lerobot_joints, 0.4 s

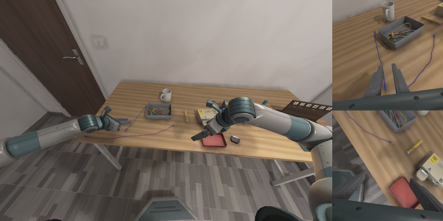R joints 54 56 -57 143 -117 91 36, 471 -212 170, 32 21 -92, 64 -76 6, 128. L joints 52 62 -75 119 -140 41 35, 622 234 89, 60 -41 -68, -57 -82 -1, 25. Torso joints 705. Base. Camera 136 -3 672, 70 -3 -71, -4 -100 0
{"right_j1.pos": 54.0, "right_j2.pos": 55.8, "right_j3.pos": -56.7, "right_j4.pos": 142.6, "right_j5.pos": -116.8, "right_j6.pos": 90.7, "right_j7.pos": 36.1, "right_grip.pos": 100, "left_j1.pos": 52.2, "left_j2.pos": 61.8, "left_j3.pos": -74.9, "left_j4.pos": 119.5, "left_j5.pos": -140.1, "left_j6.pos": 40.7, "left_j7.pos": 35.5, "left_grip.pos": 20, "t1.pos": 705.1, "forward.pos": 0.0, "left.pos": 0.0, "turn_left.pos": 0.0}

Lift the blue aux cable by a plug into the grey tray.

{"right_j1.pos": 54.0, "right_j2.pos": 55.7, "right_j3.pos": -56.7, "right_j4.pos": 142.5, "right_j5.pos": -116.8, "right_j6.pos": 90.7, "right_j7.pos": 36.1, "right_grip.pos": 100, "left_j1.pos": 41.8, "left_j2.pos": 69.9, "left_j3.pos": -72.2, "left_j4.pos": 123.9, "left_j5.pos": -151.2, "left_j6.pos": 36.3, "left_j7.pos": 44.1, "left_grip.pos": 20, "t1.pos": 705.1, "forward.pos": 0.0, "left.pos": 0.0, "turn_left.pos": 0.0}
